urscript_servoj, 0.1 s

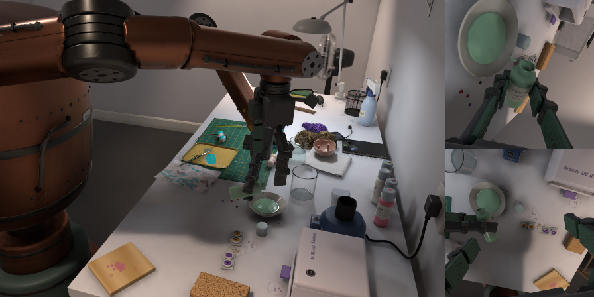R joints 110 20 -104 47 -58 79 13, 665 72 195, 0 0 -100, 50 -86 0, 138. L joints 76 62 -110 79 3 51 149, 612 150 72, -4 -87 -50, 5 -50 86, 32. Torso joints 340. Camera 754 -658 628, -23 85 -47, 96 27 2
servoj([1.9124, 0.3426, -1.8105, 0.8192, -1.0171, 1.3728, 0.2258]) # right
rq_move(1) # right
servoj([1.3311, 1.0867, -1.9157, 1.3768, 0.0594, 0.8955, 2.5979]) # left
rq_move(196) # left
set_torso([0.340])

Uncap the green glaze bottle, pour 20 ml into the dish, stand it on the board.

servoj([1.9127, 0.3429, -1.8106, 0.8201, -1.0174, 1.3726, 0.2265]) # right
servoj([1.2793, 1.1025, -1.8349, 1.3644, -0.0100, 0.9129, 2.3228]) # left
rq_move(255) # left
